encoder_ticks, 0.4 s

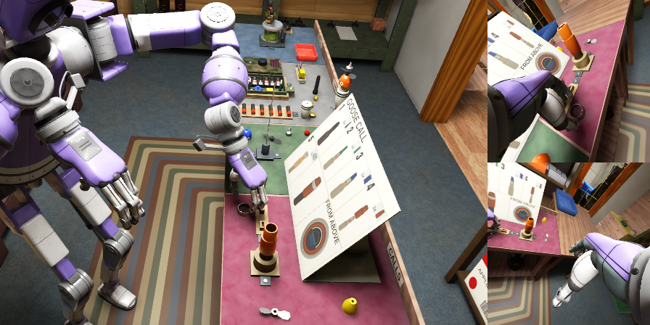R joints 127 58 -69 128 -101 98 -113, 441 -174 287, 0 0 -100, 100 0 0, 96, tips 15 -12 123, 21 106 124, 4 106 125, -13 107 122. L joints 125 48 -118 110 52 -47 68, 544 151 44, 0 0 -100, -97 23 0, 50, tips 15 -14 124, 24 -79 126, 7 -79 125, -10 -40 66. Torso joints 438. Base. Camera 834 -485 808, -32 67 -67, 87 49 7
3491,2702,1268,3501,902,3161,762,96,15,-12,123,21,106,124,4,106,125,-13,107,122,3468,2595,703,3300,2642,1508,2816,50,15,-14,124,24,-79,126,7,-79,125,-10,-40,66,438,0,0,2048

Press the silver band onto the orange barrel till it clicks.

3493,2702,1268,3501,903,3162,762,96,15,-12,123,21,106,124,4,106,125,-13,107,122,3494,2603,644,3255,2760,1668,2567,50,15,-15,124,24,-78,126,7,-79,125,-10,-41,65,438,0,0,2048
